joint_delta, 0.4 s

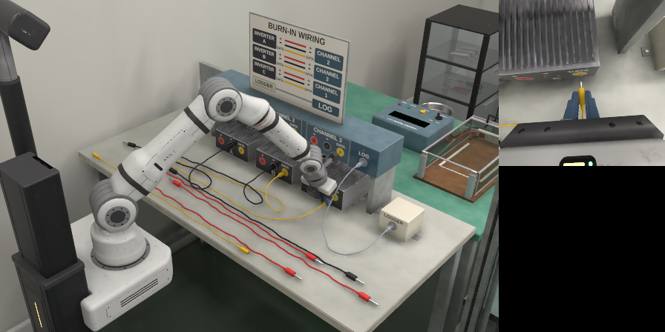R joints 24 46 92 29 21 -49, 693 -245 51, 43 -1 -90, -2 -100 0, 11. Torso joints 478. Camera -623 -1156 1173, 61 59 -53, 69 -73 -1

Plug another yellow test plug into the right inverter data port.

R493517464470515538489
